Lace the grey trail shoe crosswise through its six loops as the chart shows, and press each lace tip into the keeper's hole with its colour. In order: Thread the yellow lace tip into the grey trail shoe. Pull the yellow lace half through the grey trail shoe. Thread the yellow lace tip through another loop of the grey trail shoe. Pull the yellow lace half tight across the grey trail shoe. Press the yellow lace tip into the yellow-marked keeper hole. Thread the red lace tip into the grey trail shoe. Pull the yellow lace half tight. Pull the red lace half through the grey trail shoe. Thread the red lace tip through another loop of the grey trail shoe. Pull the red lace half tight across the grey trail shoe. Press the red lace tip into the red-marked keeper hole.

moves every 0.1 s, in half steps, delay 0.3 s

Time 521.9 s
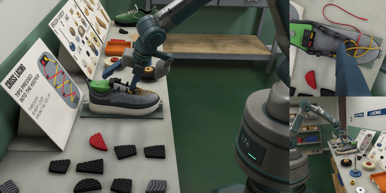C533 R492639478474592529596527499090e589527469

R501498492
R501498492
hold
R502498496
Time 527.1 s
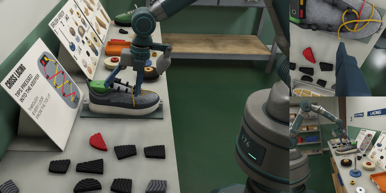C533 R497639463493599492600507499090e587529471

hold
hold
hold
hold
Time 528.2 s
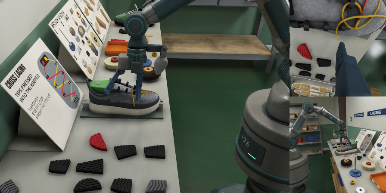C533 R498641462500598483600500501090e582532474

R502498500500500500460
R502498500500500500463
hold
hold
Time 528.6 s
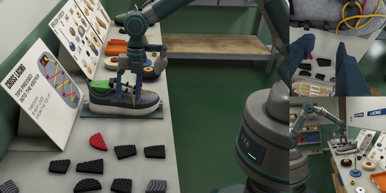C533 R498641462500598483600500501043e582532474

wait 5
R504496498
hold
hold
R502496498
hold
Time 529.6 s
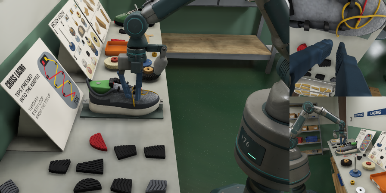C533 R498641462500598482600500501013e582532474

R502500498
R504518496496498490500
R508536492492496480500
R504542496494498484500
R504534502
R506520508
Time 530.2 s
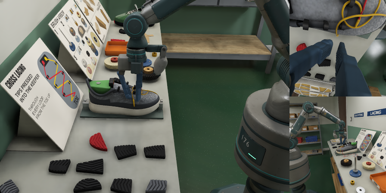C533 R498642461503598482600497501013e580533474

R504510512
R502502508500500500500
hold
R502500504
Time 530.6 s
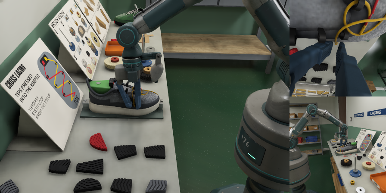C533 R499650462510597479599490502013e574538475

hold
R502500504500500500487
hold
hold
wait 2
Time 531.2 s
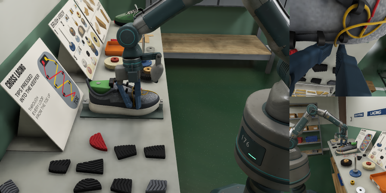C533 R499651462510597479599490503012e574538475

hold
hold
hold
R500494496500500500514
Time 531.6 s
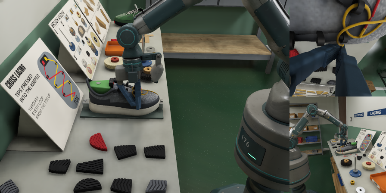C533 R499651462511597478599490503000e573538475

R502488488500500500507
R504472484
R508462486
R506470492
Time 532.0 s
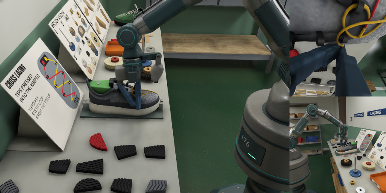C533 R499651462511597478599490503000e573538475

R504488496
hold
hold
hold
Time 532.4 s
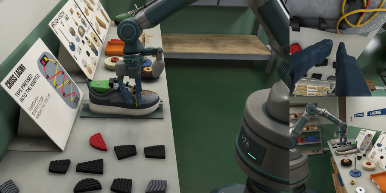C533 R500645460511597478599490503013e576536474

hold
R506512504498494504500
R508528508494486506500
R510528510494486506500
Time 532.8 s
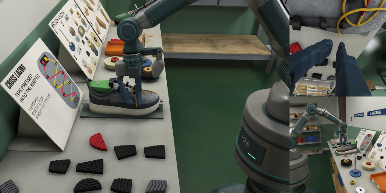C533 R499645459511597478599490503013e576536474

R507518510496492504500
R505508510498496502500
R503506508
R502502504
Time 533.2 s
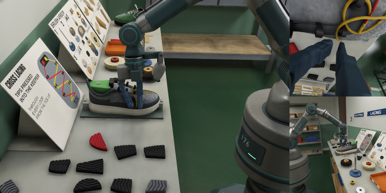C533 R500650461510597476599493511013e575537475

hold
hold
R502500502500500500494
R500500502
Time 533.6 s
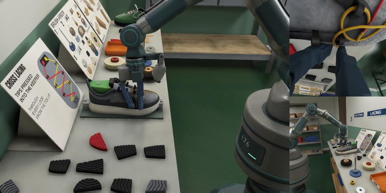C533 R501651462509596475599494513012e575537476

hold
hold
hold
hold
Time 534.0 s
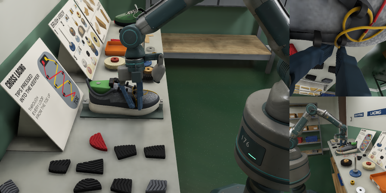C533 R500652462509596475599494513007e575538476

hold
hold
hold
hold
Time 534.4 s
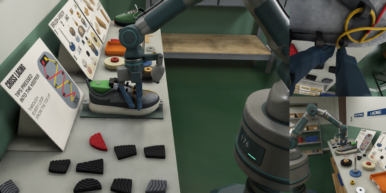C533 R500652462509596475599494513007e574538476

hold
R508496503502502498493
hold
R508496501
hold
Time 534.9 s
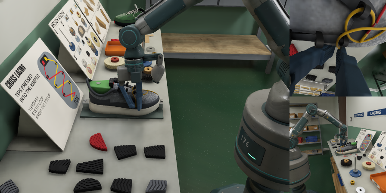C533 R500652462509596475599494513007e574538476

hold
hold
R500498500
hold
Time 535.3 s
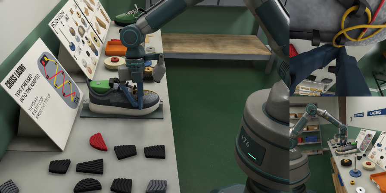C533 R501651462509596475599494512000e575537476

hold
hold
hold
hold
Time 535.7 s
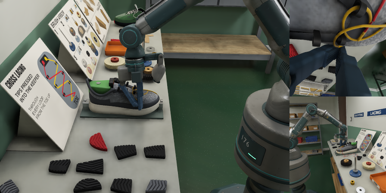C533 R500652462509596476599493512000e574538476

hold
hold
R502498502506500501500
R502500504514500501500
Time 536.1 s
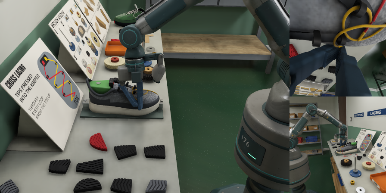C533 R500652462509596475599493512000e574538476

R502504504514500501500
R502508502510500501500
R502512500508500499500
R502518500506500499500
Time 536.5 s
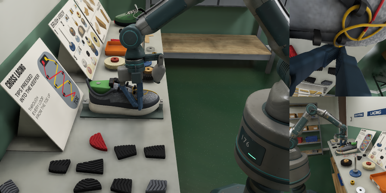C533 R500652462509598480599493512000e575537475

R502518500
R504518500
R504520502
R504520502
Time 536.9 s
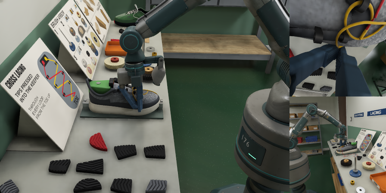C533 R500654462509599487599493512000e574538473

hold
R504510504
hold
hold
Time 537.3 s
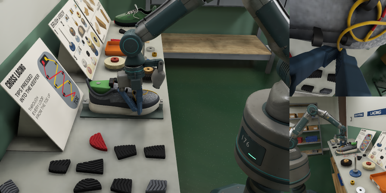C533 R500656462509599487599493512000e573539472

hold
hold
hold
R505500494500502500514
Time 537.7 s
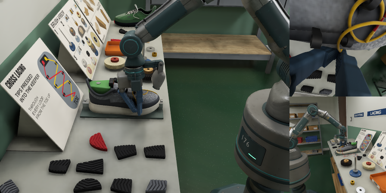C533 R500657462509599487599493512000e573539472

R503494486502502500513
R502474484508506505500
R503456488513512509500
R505446490517514511500
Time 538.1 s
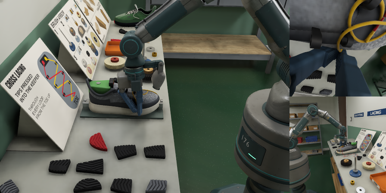C533 R500657461509599487599493511000e573539472

R502450492517512511500
R500470496510508506500
R502488498
R502498500
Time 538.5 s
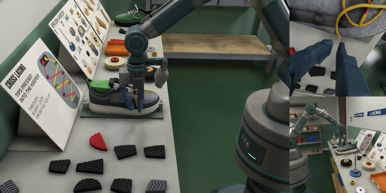C533 R500650459503600496600497504013e579534469

hold
hold
hold
R500478500500544500505
